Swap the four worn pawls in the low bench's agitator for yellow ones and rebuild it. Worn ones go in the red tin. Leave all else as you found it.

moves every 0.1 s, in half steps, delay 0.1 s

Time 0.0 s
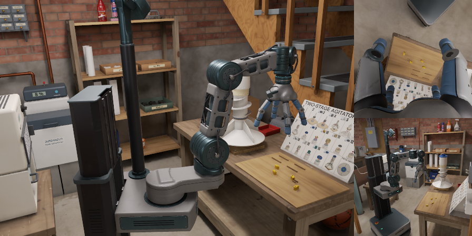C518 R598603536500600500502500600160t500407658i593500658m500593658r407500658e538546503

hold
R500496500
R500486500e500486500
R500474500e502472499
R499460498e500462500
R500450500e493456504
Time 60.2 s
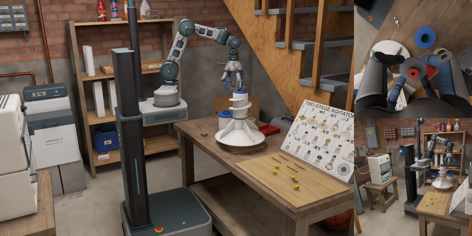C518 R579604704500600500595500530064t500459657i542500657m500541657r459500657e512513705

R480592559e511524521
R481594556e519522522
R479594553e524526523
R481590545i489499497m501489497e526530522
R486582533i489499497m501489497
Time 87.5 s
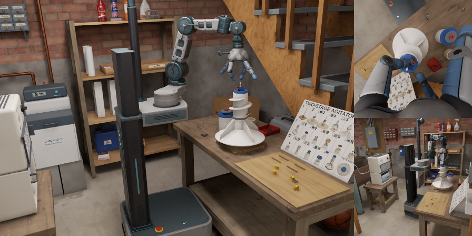C518 R579581663500600500582500557033t500474657i624500638m500526657r376500638e514510694

R502544499
R500546500
R498536501
R500522500t500505500m500494500
R500512500t500502500m500498500
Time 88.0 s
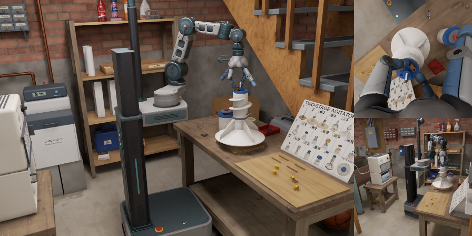C518 R579591663500600501583500556032t500474657i624500638m500526657r376500638e515511693

Rt500504499i498500501m500494498r501500501
Rt500505500i499500500m500495500r500500499
R500500500t500504500i500500499
Rt500504501m500497501r499500499
R500498500t500501500m500499500
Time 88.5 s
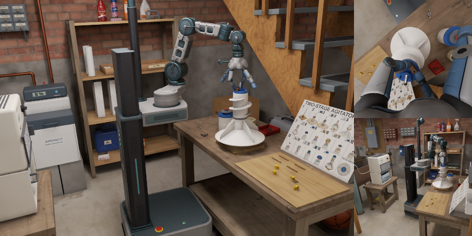C518 R579592663500600500583500556019t500481657i623500638m500519657r377500638e515511693

R500490500t500503498i500500501m500494497r501500501
R500480500t500506496i498500503m500490494r506500505
R500466500t500507496i494500505m500488494r507500506
R500456500t500507497i493500506r507500505
R500456500i493500505r507500505
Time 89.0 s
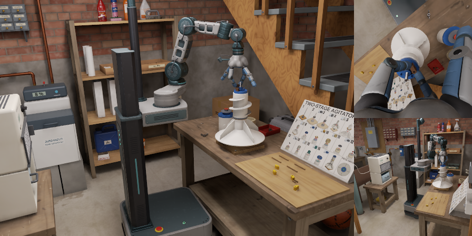C518 R579587663500600500583500556016t500482656i620500642m500517656r381500642e514510694

R502458499i493500505r507500505
R502470499i493500505r507500505
R500484500i493500505r507500505
R499494498i493500505r507500504
Ri493500504r507500504
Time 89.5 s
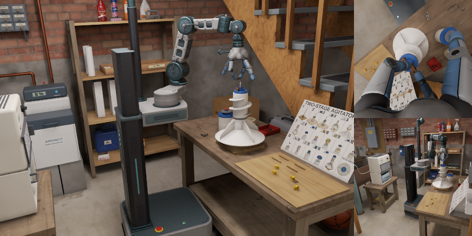C518 R579579663500600500583500556016t500482657i609500649m500517657r391500650e514510694

Ri493500504r507500504
hold
R500500504i494500503r505500503
R499496519500498500500r505500502
R502498538500494500500
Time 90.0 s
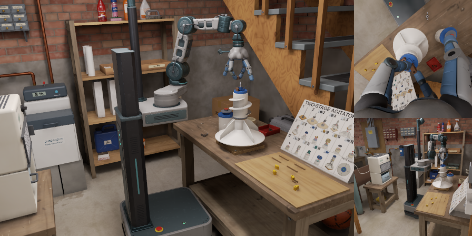C518 R579579663500600500583500556016t500482657i600500655m500517657r400500654e513510694

R514514559498490501500
R529536573500486500500
R541556571500484500500e524522514
R550570562500484500500e535526510
R552578554500484500500
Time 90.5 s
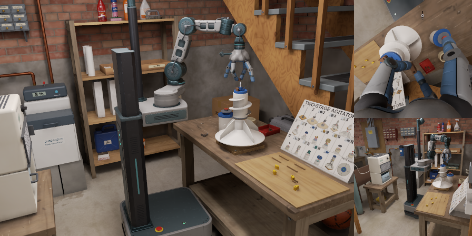C518 R585587679499600500576501565016t500482657i599500655m500517657r403500655e518513698

R557584546502484499500
R559586541501484497500
R559586536501486497500
R559586534501486497500
R560588531501486497500
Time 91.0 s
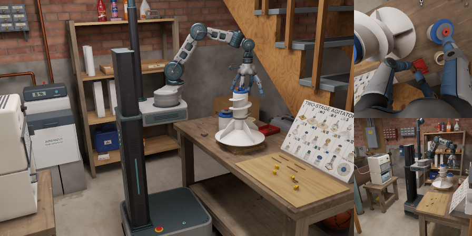C518 R600610691499600500566501575016t500482657i598500655m500517657r403500655e535522699

R559588529499488498500
R560588527499488498500
R562588526501488497500e565566506
R561590524501486497500e565572506
R561590524501486497500e564572504
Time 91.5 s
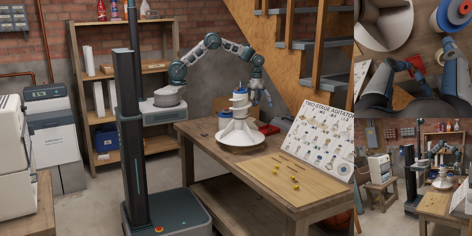C518 R616633699499600500556501583016t500482657i598500655m500517657r403500655e554539701

R560590522501488497500e563574502
R556586519501490497500e556576502
R551578518501490497500
R535564510
R518548504502496499500
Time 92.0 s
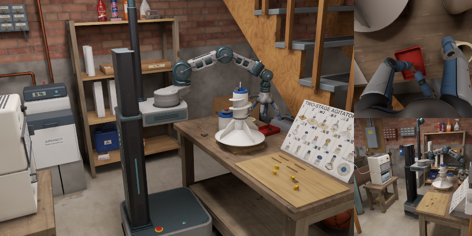C518 R630656705499600499547501588016t500482657i598500655m500517657r403500655e568558702

R506528499
R502516499
hold
hold
hold
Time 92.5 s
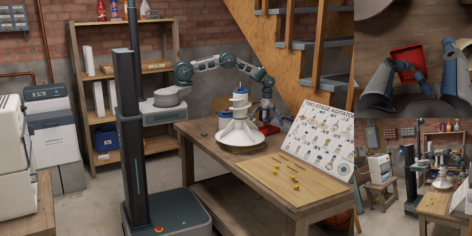C518 R632662706500600500546500589016t500482657i598500655m500517657r403500655e569561702

hold
hold
R501516497
R501530497
R501542497499500498500
R499544498
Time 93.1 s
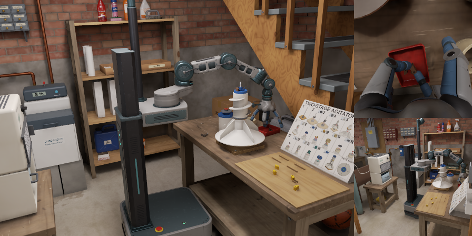C518 R632667705500600500546500589016t500482657i598500655m500517657r403500655e571564701

R499536498
R499524498t500505498i499500500m500492496
R500510500t500502500m500497499
R501500502t500499500i501500500m500501500
Rt500497500i501500500m500503500
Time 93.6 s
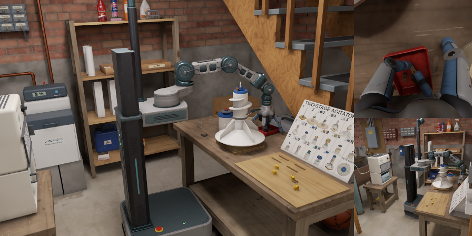C518 R632673705500600500546500589018t500481657i598500655m500518657r403500655e572567701

Rt500495500m500505500
Rt500493500i512500493m500508500r487500493
Ri515500491m500506500r483500491
Ri520500487r480500488
R500492500
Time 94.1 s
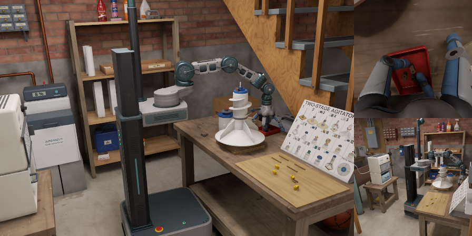C518 R632673705500600500546500589033t500474657i613500647m500526657r388500647e572567701

R500474500i510500492r490500492
R496450497500498500500i506500495r493500494
R491426491501494502500m500501501e481454499
R485410485499488503500t500501500m500499500
R478402476498482501500t500504499i499500501m500494498r502500502
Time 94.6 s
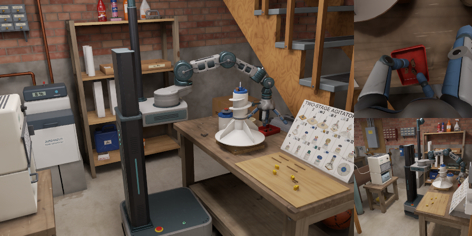C518 R630657703500600500542500591034t500473657i623500639m500527657r377500639e567557701

R470402471500478500500t500501500i501500499m500498499r499500499
R467402468501476502500m500501501
R464402467499476503500
R463402466499476503500m500502501
R463404466499474503500e451442490
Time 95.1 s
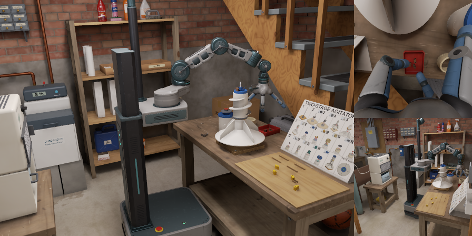C518 R621631695501600500522500598032t500475657i624500638m500526657r376500638e555536698

R462404464499474503500e450450491
R461406462499474503500e451452490
R460406460501474502500e449452487
R459408458501474502500e452458487
R456410458499474503500
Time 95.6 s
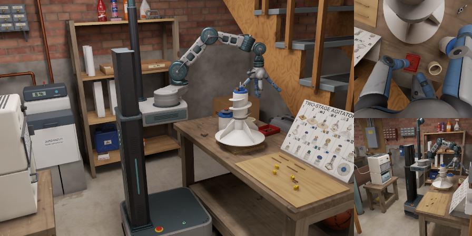C518 R611606685501600500497500600032t500475657i624500638m500526657r376500638e541523695

R452412458499472503500
R451416452499472503500
R447418449499470503500
R444424447501470502500
R439432442500468500500
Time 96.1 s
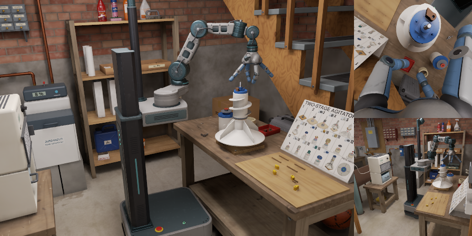C518 R597583672501600500471500596032t500475657i624500638m500526657r376500638e528514693

R432446437498468501500
R429464436499470503500
R432486437499472503500
R443508445501478502500
R461522466501488502500
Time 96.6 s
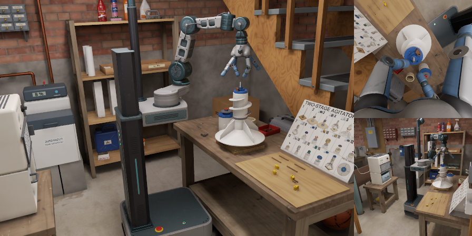C518 R580576656501600500447500584032t500475657i624500638m500526657r376500638e516509691

R481526483499494503500
R494520494
R499512498
hold
hold
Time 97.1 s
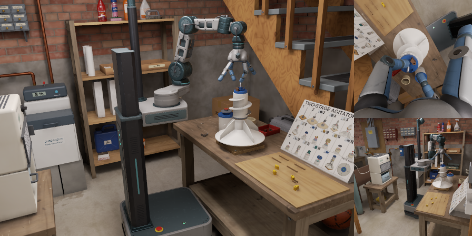C518 R577581654500600500444500583032t500475657i624500638m500526657r376500638e516509691

hold
hold
hold
R500514500
R500530500500502500500
R500542500
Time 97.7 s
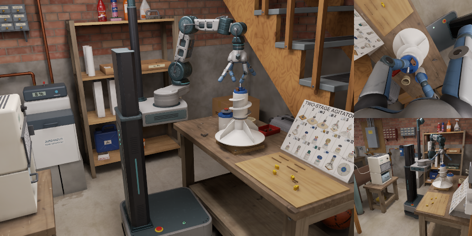C518 R577584654500600500445500583032t500475657i624500638m500526657r376500638e516509691

R500546500
R500538500
R500524500t500505500m500494500
R500512500499500498500t500502500m500498499
Rt500503499i499500501m500493498r503500502
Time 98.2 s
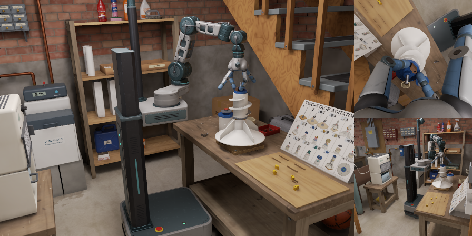C518 R577592654500600500445500584026t500478657i624500638m500523657r376500638e517510690

Rt500504500i500500499m500495500r499500500
R500500500i500500499m500497501
Rt500503501i501500499m500497501r499500499
R500498500t500499500m500499500
R500490500t500502498i499500501m500495497r502500502
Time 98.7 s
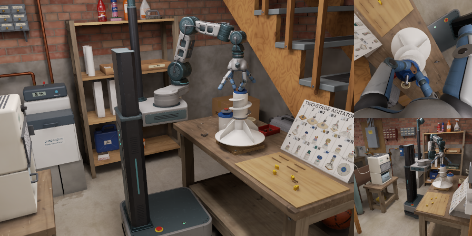C518 R577592654500600500445500584020t500480658i625500637m500519658r376500638e517510691

R500478500t500506497i495500505m500490495r505500505
R500466500t500507496i493500506m500489494r507500506
R500458500t500506497i493500506m500490495r507500506
R500456500i493500505r507500505
R500458500t500506498i493500505r507500505
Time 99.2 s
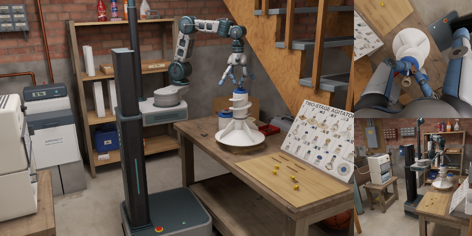C518 R577583654501600500445501584016t500482656i617500644m500517656r384500645e515509691

R500470500i493500505r507500505
R500482500i493500505r507500505
Ri493500505r507500505
Ri493500504
Ri493500504r502500501
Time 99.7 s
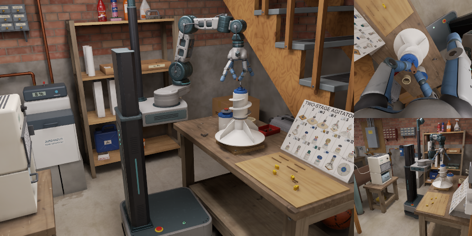C518 R577578654500600500445500584016t500482656i606500652m500517656r394500652e515509692

Rr498500499
R501498502i495500502
R508492511500504500500r500500499
R522486527502510499500i497500501r499500499
R539486547502520499500i498500501r501500500
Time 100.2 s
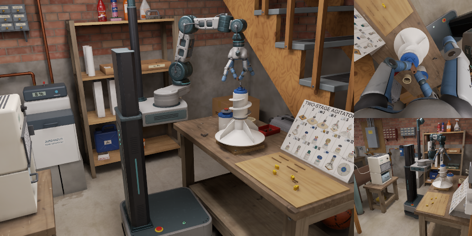C518 R578577656500600500447500585016t500482656i599500655m500517656r394500652e515509692

R554490562504528498500r505500502
R562510568504532498500
R566532567504534498500r506500503
R565554560505536497500r506500503e546524500
R564566554505534497500
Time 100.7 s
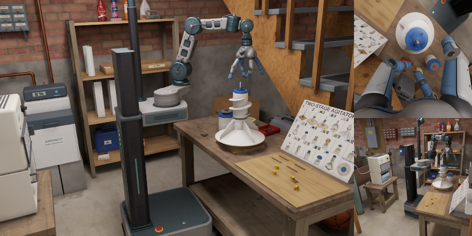C518 R594580673501600502472499596016t500482656i598500656m500517656r399500654e523511692

R558574548505532497500
R558578544505532497500
R555584538505532497500
R551586536504530498500
R548590533504528498500
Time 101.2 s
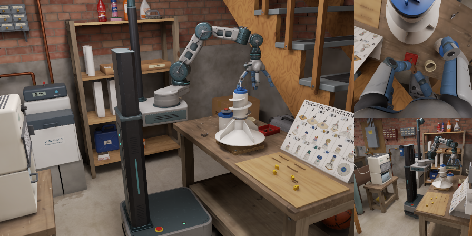C518 R610603686503600505505495600016t500482656i598500656m500517656r403500656e539520693

R549592530505528497500
R548592529505528497500
R546594525504526498500
R545594523504526498500
R543596524504526500500e548564504
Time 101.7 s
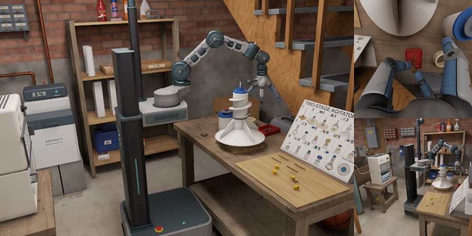C518 R622625693505600507527492596016t500482656i598500656m500517656r403500656e551530693

R542596523504524500500
R540596524504524498500
R537590518504522498500
R531582515504518498500
R520566507504512498500
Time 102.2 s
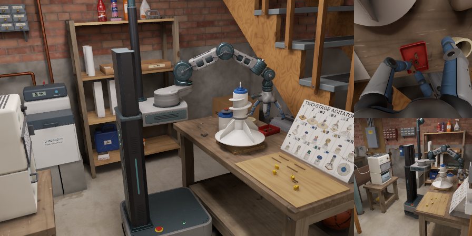C518 R633652700505599509549489586016t500482656i598500656m500517656r403500656e567550694

R511548503503506496500
R504528498
R500514500
R500506500
hold
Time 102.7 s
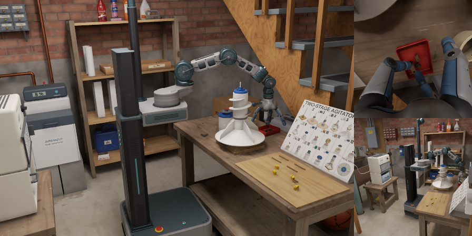C518 R634659700507599510551488585016t500482656i598500656m500517656r403500656e570555693

hold
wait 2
R500514500
R501530502498502501500
R501544502
R500546500
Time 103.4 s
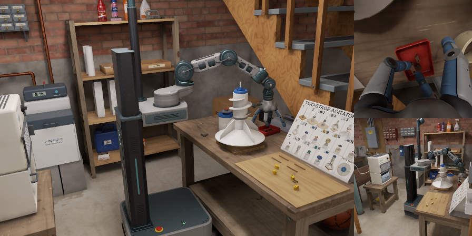C518 R634664700507599509552488585016t500482656i598500656m500517656r403500656e571559694

R499536498
R500522500t500505498m500493497
Rt500502499m500498499
Rt500499500m500501500
Rt500497500m500503500
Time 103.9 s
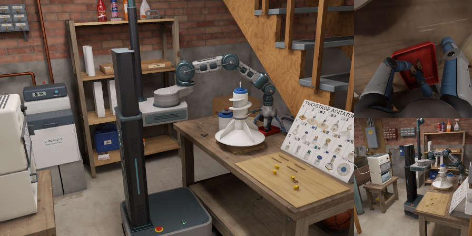C518 R634670700507599509552489585017t500482656i598500656m500518657r403500656e573562694

Rt500495500m500505500
Rt500493500i513500493m500507500r487500493
Rt500495501i515500491r482500490
Rt500497501i515500491r480500487
Ri514500490m500502501r486500490
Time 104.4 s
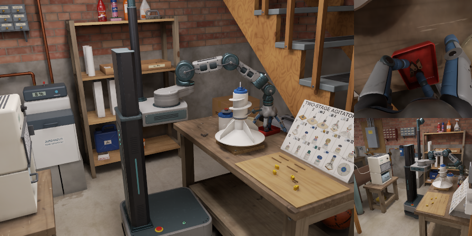C518 R634670700507599509552489585031t500474657i607500651m500525657r393500651e572562694

R500488500i511500492r492500493
R500468500i509500493r494500495
R498440496r496500496e483466502
R494414494500502500500t500501500i503500497m500499500r497500497
R487400489498502501500
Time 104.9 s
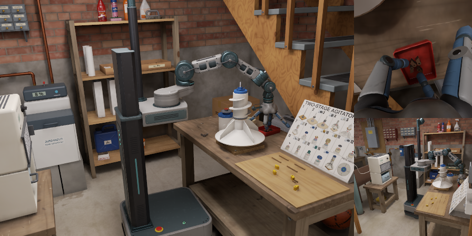C518 R634661700507599509552488585035t500473657i623500639m500527658r377500639e569554694

R481394481497504504500i501500499
R476392477497504504500
R475392475497504504500
R472392474496504505500
R474394473497506506500e458452498
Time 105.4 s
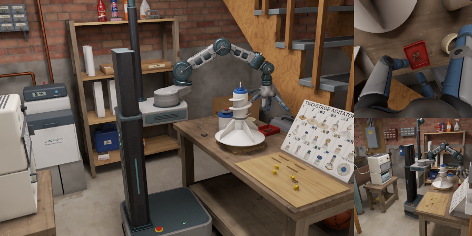C518 R629633694506600507555491583033t500474657i624500638m500526658r376500638e558536693

R473394471497506506500
R473394471497504504500
R473396467497504504500
R470396462496504505500
R471398459496504505500
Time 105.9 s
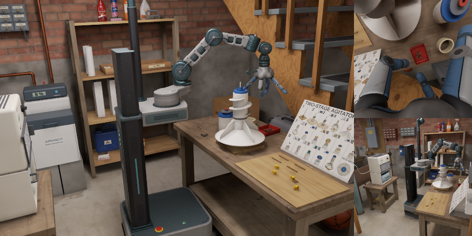C518 R621604686504600504559495580033t500474657i624500638m500526658r376500638e547524692

R469400455498504505500
R467406447498504505500
R465410440497506504500
R463420432497504504500
R460430422497502504500
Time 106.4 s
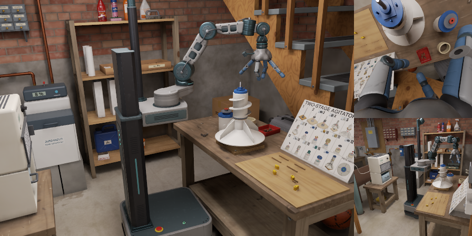C518 R612579673502600501563498578033t500474657i624500638m500526658r376500638e540516686

R459450408499502503500
R457470400499502503500
R460490397
R461506396500502500500
R463518395500504500500
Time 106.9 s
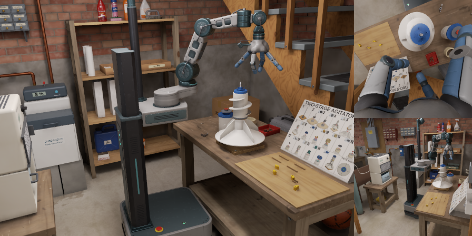C518 R601570648500600500564500577033t500474657i624500638m500526658r376500638e536513676

R464526397498506501500e507536455
R468536399498506501500e510550451
R469546401498506501500
R472554406500508500500
R474560410500510500500
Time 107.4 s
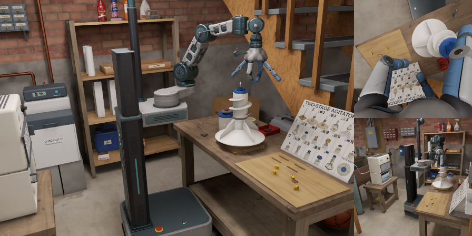C518 R592578623500600500567500574033t500474657i624500638m500526658r376500638e537522666

R477562417498510501500
R482562425498510501500
R486552441497508499500
R491536459
R496518480499502498500
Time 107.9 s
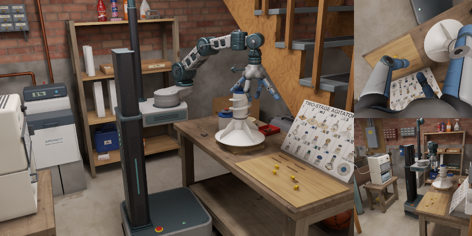C518 R586595601500600500573500568033t500474657i624500638m500526658r376500638e538539651

R499506494500502500500
hold
hold
hold
B497500503
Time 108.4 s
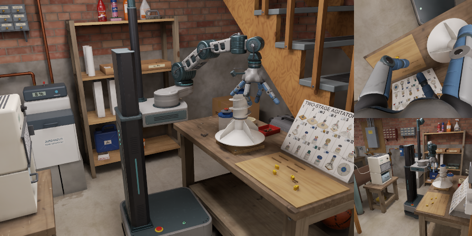C518 R586597599500600500574500568033t500474657i624500638m500526658r376500638e538540651

B488500512
B477499524
B466499535
R498498501 B457498543
B449498551
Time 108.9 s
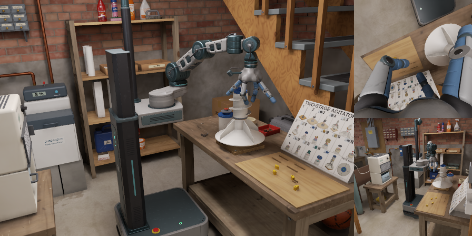C518 R580597605500600500568500573033t500474657i624500638m500526658r376500638e525540653

B442497558
R498498501 B438496563
B436496566
B436496563
B437496561
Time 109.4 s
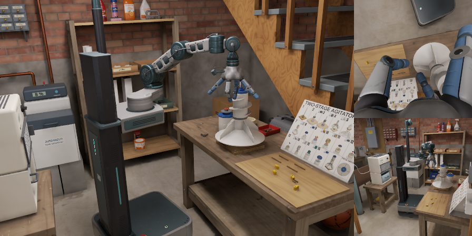C518 R559596620500600500549500587033t500474657i624500638m500526658r376500638e495540653

R502502499 B441497558
B448497551
B456498544
R503500501 B465498534
B476499523
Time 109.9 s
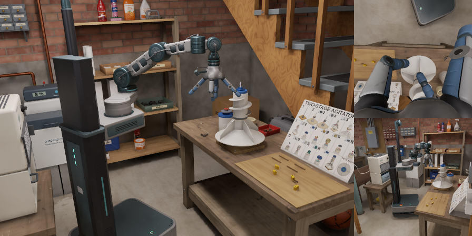C518 R539597627500600500530500595033t500474657i624500638m500526658r376500638e471540647

B488499511
R502502499 B497499500
B500500492
B500500483
B500500473
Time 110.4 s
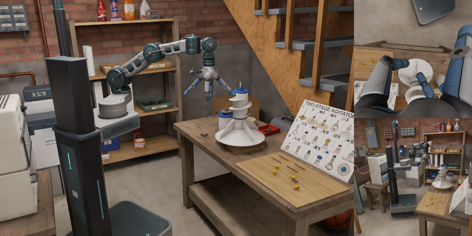C518 R536597626500600500528500596033t500474657i624500638m500526658r376500638e469540645

B501500463
R502500499 B501500454
R501500497 B500500447
B500500440
B500500433
